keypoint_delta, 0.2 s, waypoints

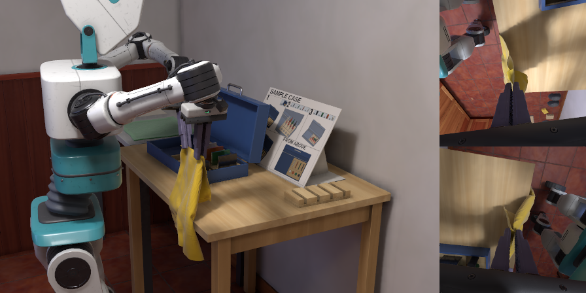R -58 552 1637, -9 98 17, -89 -1 -45, 10. L -103 551 1728, 11 90 -43, 89 11 45, 2. Base. Camera 744, 0 31 95, 100 0 0

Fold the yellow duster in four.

R551512521495498506503498510 L546512523511500505503500501
